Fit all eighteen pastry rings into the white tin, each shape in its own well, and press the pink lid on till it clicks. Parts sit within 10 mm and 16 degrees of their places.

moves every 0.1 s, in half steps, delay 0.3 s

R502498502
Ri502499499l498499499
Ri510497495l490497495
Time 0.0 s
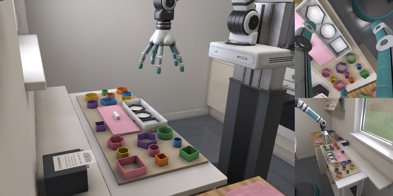C520 R513558513500600500543500410158t500410647i585472647m553573647r447573647l415472647e582432554

Ri519494489l481494489
Ri518494489l482494489
Ri516495489l484495489
Ri512496491l488496491
hold
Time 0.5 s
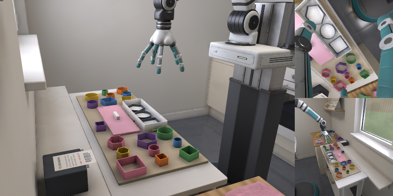C520 R513558513500600500543500410158t500410647i598468640m553573647r447573647l402468640e582432554

hold
hold
B504501500
B514503500
R498500502 B526506500
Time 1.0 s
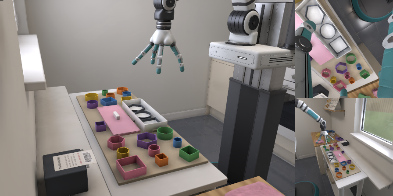C520 R513558513500600500543500410158t500410647i612463630m553573647r447573647l388463630e582432554

B534508500
B537509500
B533507500
B523505500
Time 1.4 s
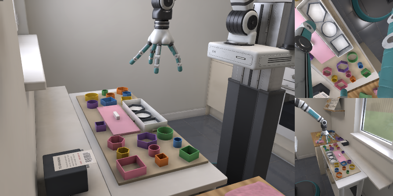C520 R509557510500600500543500410158t500410647i612464630m553573647r447573647l388464630e578432551

B511502499
hold
hold
hold
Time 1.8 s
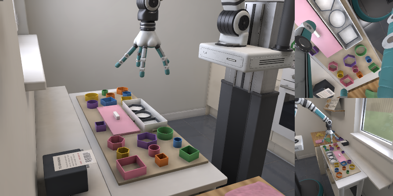C520 R497558500500600500543500410158t500410647i612464630m553573647r447573647l388464630e567432542

hold
hold
hold
hold
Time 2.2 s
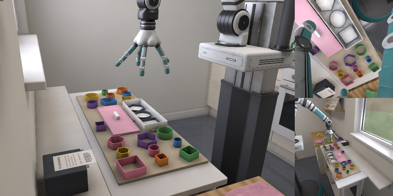C520 R497557501500600500543500410158t500410647i612464630m553573647r447573647l388464630e566432542

R506508487500492500500t500501500m499499500r501499500
R509516469500486500500t500505500m497496500r503496500
R510522461500482500500t500508500m495494500r505494500
R510520461500480500500t500510500m494492500r506492500
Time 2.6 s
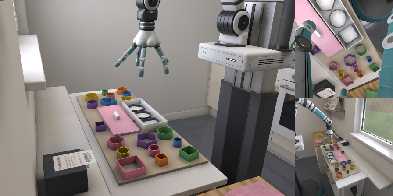C520 R497558501500600500543500410158t500410647i612464630m553573647r447573647l388464630e566432542

R510520461498478500500t500510500m494492500r506492500
R510520461498476500500t500508500m494492500r506492500
R510522461500474500500t500506500m494492500r506492500
R512520461500474502500t500505500m494491500r506491500
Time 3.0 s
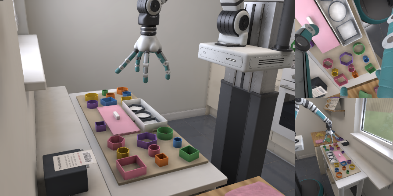C520 R499562493500600501554501416147t500419647i612464630m548566647r452566647l388463630e563434537

R510520461498474502500t500506500m494491500r506491500
R510520461498472500500t500507500m494491500r506491500
R512522461500470500500t500508500m494491500r506491500
R510520461500470500500t500508500m493491500r507491500
